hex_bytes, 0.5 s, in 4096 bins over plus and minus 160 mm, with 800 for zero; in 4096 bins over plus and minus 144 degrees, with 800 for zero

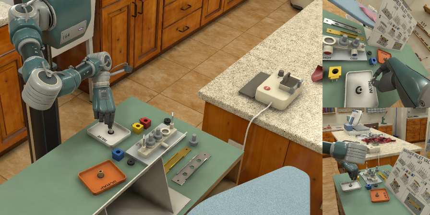R -128 1118 1402, 1 100 0, 25 0 -97, 0, tips 15 38 124, 16 56 125, 6 45 64, -10 41 58, -22 41 52. Base. Camera 2045, 3 59 80, 100 -5 0

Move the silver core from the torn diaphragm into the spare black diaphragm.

8556A7890807801845FF4800800800800800800800800800800800800800800800800800800
